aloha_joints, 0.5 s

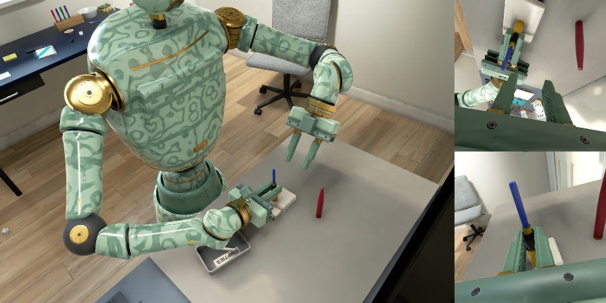R joints 55 40 -72 99 -52 38 -98, 460 3 75, 3 98 -17, 100 -3 0, 13. L joints 77 32 -58 102 -119 95 132, 505 37 179, 1 -59 -80, 99 10 -6, 36. Torso joints 265. Base. Camera 813 -428 741, -57 46 -68, 70 70 -11
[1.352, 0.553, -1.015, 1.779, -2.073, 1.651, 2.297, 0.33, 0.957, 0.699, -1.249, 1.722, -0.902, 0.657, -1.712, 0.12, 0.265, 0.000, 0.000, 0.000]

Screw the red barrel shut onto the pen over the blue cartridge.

[1.733, 0.231, -1.440, 1.261, -2.243, 1.990, 2.137, 0.33, 0.959, 0.701, -1.250, 1.725, -0.902, 0.657, -1.710, 0.07, 0.265, 0.000, 0.000, 0.000]
